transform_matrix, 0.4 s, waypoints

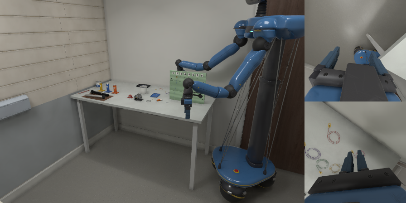R 545 -555 132, -21 -21 -95, -91 -30 27, 16. L 560 349 134, 0 0 -100, 0 -100 0, 94. Base. Camera 679 1626 716, 9 -93 -36, -100 -9 -2
right matrix: 0.343 -0.915 -0.214 0.545 -0.930 -0.299 -0.211 -0.555 0.129 0.272 -0.954 0.132; gripper: 0.016
left matrix: 1.000 0.000 -0.001 0.560 0.000 -1.000 0.000 0.349 -0.001 0.000 -1.000 0.134; gripper: 0.094
base: 0.000 0.000 0.000

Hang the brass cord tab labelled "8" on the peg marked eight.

right matrix: 0.600 -0.796 -0.081 0.515 -0.788 -0.605 0.111 -0.518 -0.137 -0.003 -0.991 0.036
left matrix: 1.000 0.000 0.000 0.560 0.000 -1.000 0.000 0.349 0.000 0.000 -1.000 0.134
